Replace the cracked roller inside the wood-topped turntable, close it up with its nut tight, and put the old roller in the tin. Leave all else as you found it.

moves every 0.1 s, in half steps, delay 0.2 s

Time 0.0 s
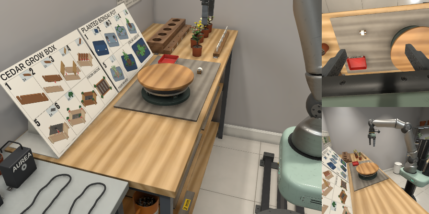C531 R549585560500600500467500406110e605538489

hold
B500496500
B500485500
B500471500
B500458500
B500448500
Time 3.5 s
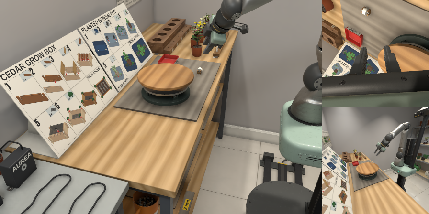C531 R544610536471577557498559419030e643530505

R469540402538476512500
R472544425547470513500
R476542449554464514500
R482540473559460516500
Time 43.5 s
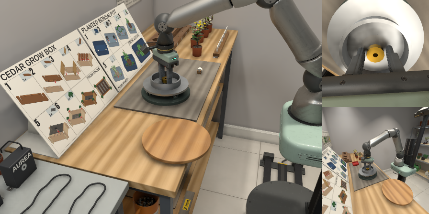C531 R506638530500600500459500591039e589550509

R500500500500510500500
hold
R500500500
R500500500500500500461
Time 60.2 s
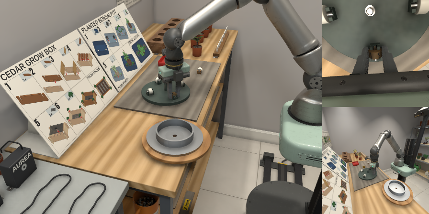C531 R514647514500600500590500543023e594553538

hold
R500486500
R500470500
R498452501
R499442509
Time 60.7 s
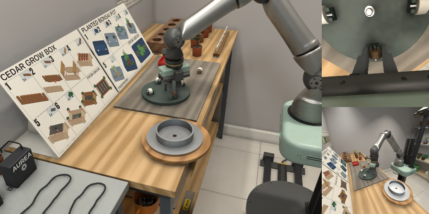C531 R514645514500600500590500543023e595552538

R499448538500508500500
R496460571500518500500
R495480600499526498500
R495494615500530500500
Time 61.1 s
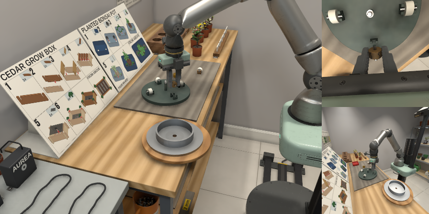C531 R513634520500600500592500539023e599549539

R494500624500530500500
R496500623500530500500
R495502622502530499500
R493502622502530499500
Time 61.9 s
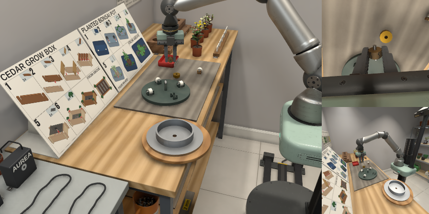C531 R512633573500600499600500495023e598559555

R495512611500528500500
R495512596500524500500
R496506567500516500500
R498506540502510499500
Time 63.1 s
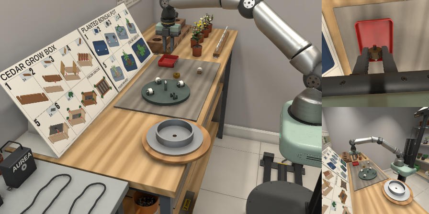C531 R511638605501600500594499467023e592574565

R500548500
R500542500
R500530500
R500516500
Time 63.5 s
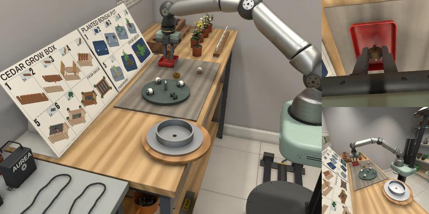C531 R511648605501600500594499467023e592576567

R500508500
hold
hold
R500500500500500500510
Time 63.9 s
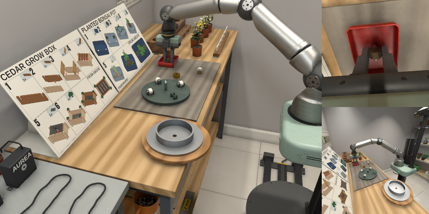C531 R511650605500600500594500467023e592576567

hold
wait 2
R500498500
R500486500
R501472497500500500507
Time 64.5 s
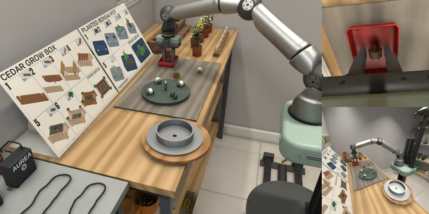C531 R511650605500600500594500467033e592576567

R514454487
R531446476
R561462454
R586488435
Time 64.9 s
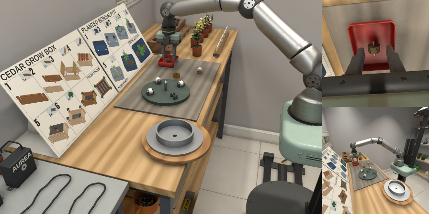C531 R513643603500600500594500467040e596569565

R597498426
R595500427
R587500433
R576500444
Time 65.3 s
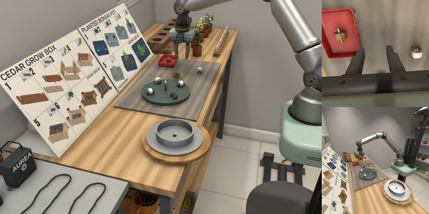C531 R531640589500600501594500467040e613550555

R553500460
R531500476
R515500489
hold
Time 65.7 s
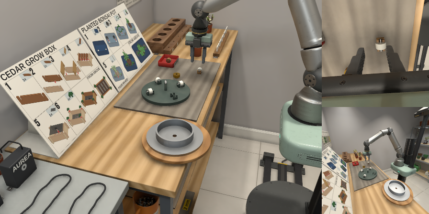C531 R545640578500600501594500467040e622542547

hold
R497500499
hold
hold
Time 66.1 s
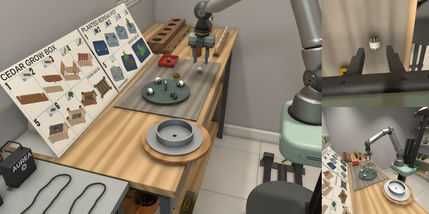C531 R547640577500600500594500467040e622542547

R500512500
R498526501e498510516
R498538501
R501540502
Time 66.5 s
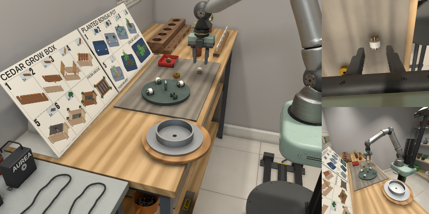C531 R546641577501600500594500467040e622543548

R500536500501498502500
R500530500
R500516500500500500500
R500504500
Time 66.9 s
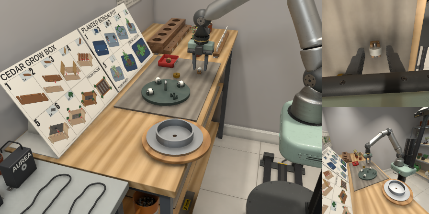C531 R546650577500600500595500468040e620545551

hold
R500500500500500500478
hold
hold
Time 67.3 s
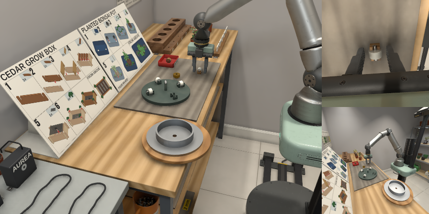C531 R546651577500600500595500467040e620545552

hold
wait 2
R500488500
R500474500
R500454500
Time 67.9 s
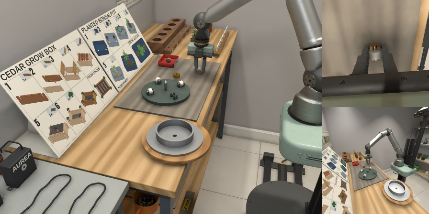C531 R546651577500600500595500467023e620545551

R498438496
R492430482500494500500
R482436462500486500500
R466460434500476500500
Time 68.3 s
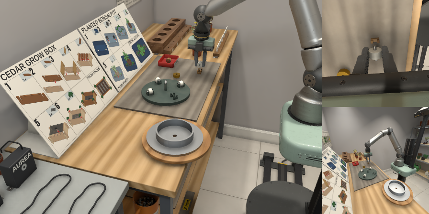C531 R546639576500600500595500468023e623542546

R455486410499468498500
R450498402499466498500
R449500400498464501500
R451500399499464503500
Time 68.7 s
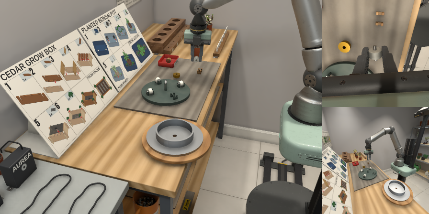C531 R538632561501600500599499487023e619541542

R451500399500464500500
R451500399500464500500
R449500400500466500500
R451500399500466500500e447524494
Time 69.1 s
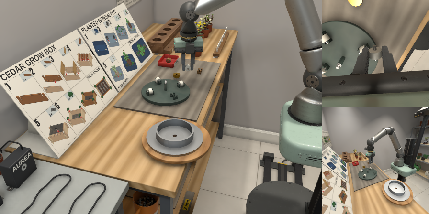C531 R526632539500600500599500515023e610544540

R453504405498466501500
R465524432498476501500
R480542458501486502500
R490542482
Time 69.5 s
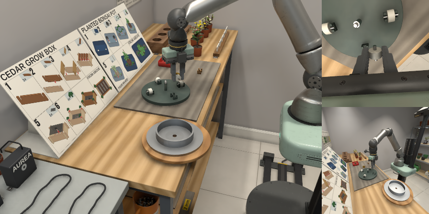C531 R515633518500600500592500539023e598549538

R498530494498498501500
R501516502
R501504502500500500500
hold
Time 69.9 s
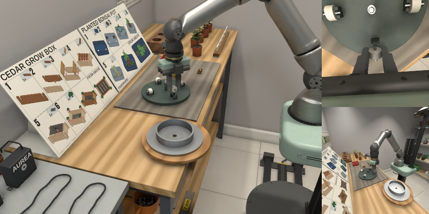C531 R514641514500600500590500543023e595552539

hold
R500506500
R500512500
R500514500
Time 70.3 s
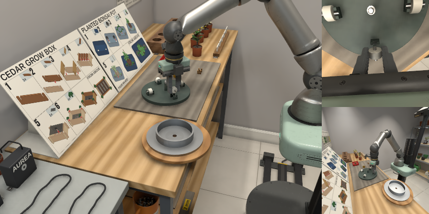C531 R514641514500600500590500543023e595552538

R500514500
R500514500
R499514498
R501512497
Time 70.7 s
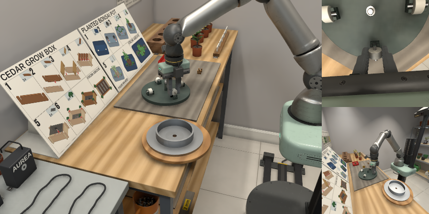C531 R514644514500600500590500543023e594552539

R500510500
R501506502
hold
R500500500
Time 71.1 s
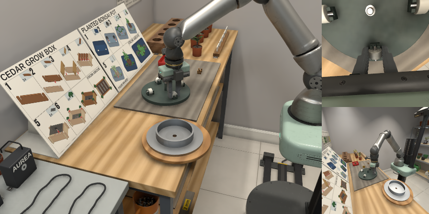C531 R514647514500600500590500543023e593553539

hold
R500500500500500500511
R500500500
hold
hold
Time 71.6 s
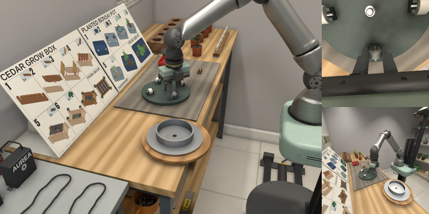C531 R514647514500600500590500543034e594553539

R500498500
R500488500
R500474500
R499454498
R501440491500502500492
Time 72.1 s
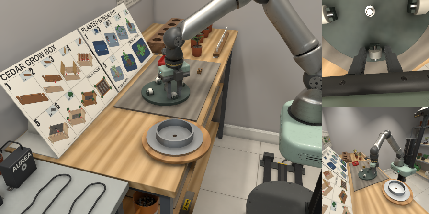C531 R514645514500600500590500543034e594552539

R510446461500506500500
R517464428500510500500
R522486404500512500500
R524500394500512500500
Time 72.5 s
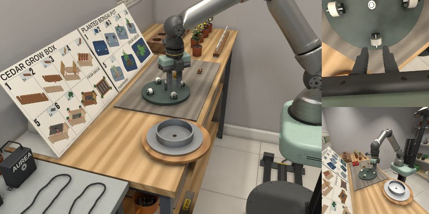C531 R515634509500600500591500540026e598548533

R525506390500514500500
R525508390500514500500
R525508390500514500500
R525506391500514500500
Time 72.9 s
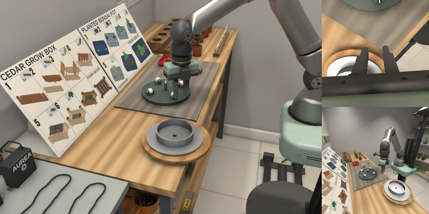C531 R520634485500600500595500531026e596546523

R521506402499512498500
R518506419499510498500
R513504444500508500500
R509502466
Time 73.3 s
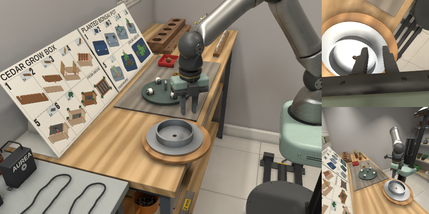C531 R524635462500600500598500521026e592547513

R505500485498502501500
R500500496
hold
hold
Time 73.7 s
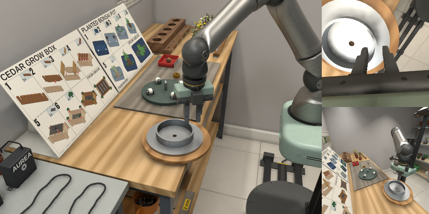C531 R526636456500600500598500518026e592548511

R501514502
R501528502e487510505
R500538500
R498538501
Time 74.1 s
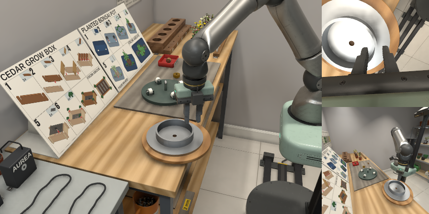C531 R526638456500600500598500518026e590549511

R500536500
R500528500
R500516500
hold
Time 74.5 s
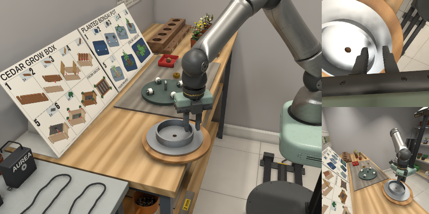C531 R526646456500600500598500518026e588551511

hold
R500500500500500500474
hold
hold
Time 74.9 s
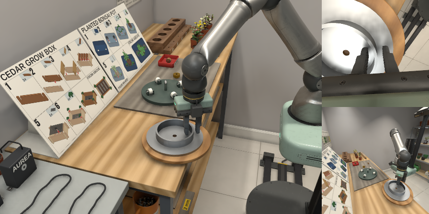C531 R526647456500600500598500518024e587551511

hold
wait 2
R500490500
R500478500
R498458501
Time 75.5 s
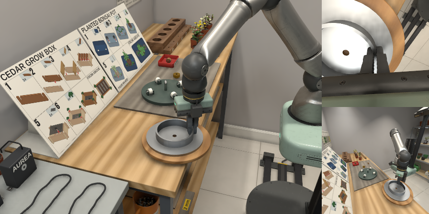C531 R526647456500600500598500519005e587551511

R497440503
R497430523
R495434545
R494458572
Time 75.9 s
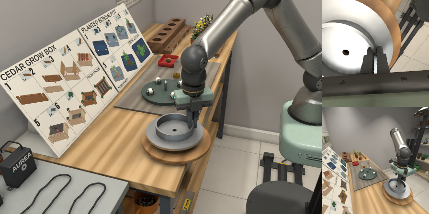C531 R526638457501600500598499518005e592548512

R492482588
R489494598
R488496601
R491496602
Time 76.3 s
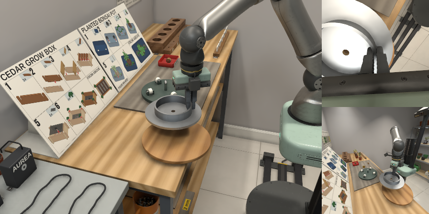C531 R525631474501600500598499518005e599544520

R491496602
R490496600
R490496600e516500539
R490496600
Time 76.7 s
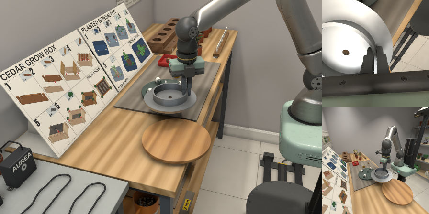C531 R523631496501600500598499518005e603543527

R490496600
R491496595
R491496591
R493498575
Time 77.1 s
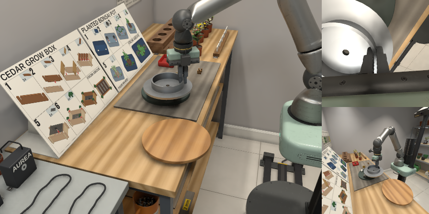C531 R522631518501600500598499518005e606544535

R495504554
R497510528
R499514507
R499514498
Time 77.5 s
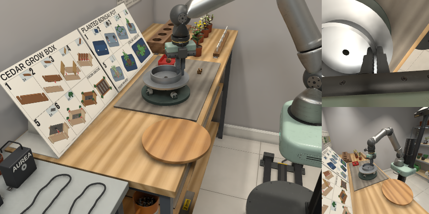C531 R521632533501600500598499518005e606546540

R500512500
R500504500500500504500
hold
hold
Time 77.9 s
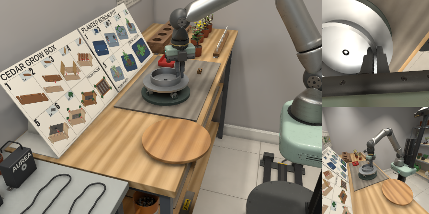C531 R521636533501600500598499518005e605546540

hold
hold
R498496501
R498500501
R499504498
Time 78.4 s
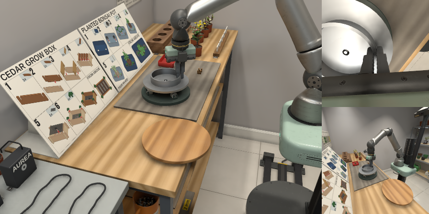C531 R520636533500600500598500518005e605546540

R499508498
R500508500
R500508500
R500504500
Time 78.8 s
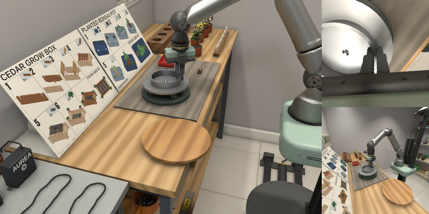C531 R520638533500600500598499518005e604547541

hold
R500498500
hold
hold
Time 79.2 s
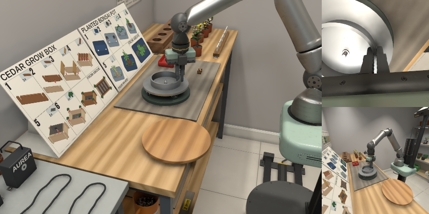C531 R520639533500600500598500518005e604547541

hold
R500502500500500500521
hold
hold
R500502500
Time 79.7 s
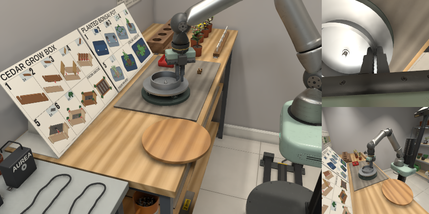C531 R520639533500600500598500518020e604547541

R500494500
R500482500
R501464506500496500518
R499448518500490500500
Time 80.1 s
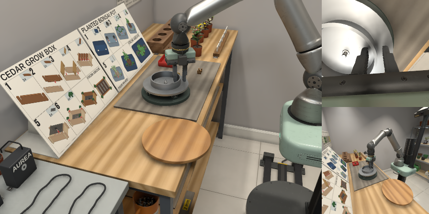C531 R520638533500600500598500518026e605547541

R498452542500478500500
R495476576500460500500
R493498601499448498500
R493508605500444500500
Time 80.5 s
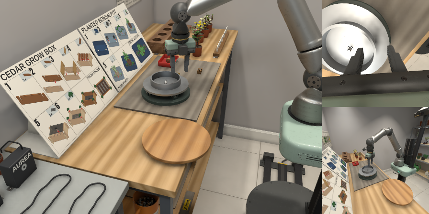C531 R520629539499600500595501531044e608546544

R495524591500448500500
R496546573500460500500
R497554549500472500500e492532543
R497540529503484501500e495522528
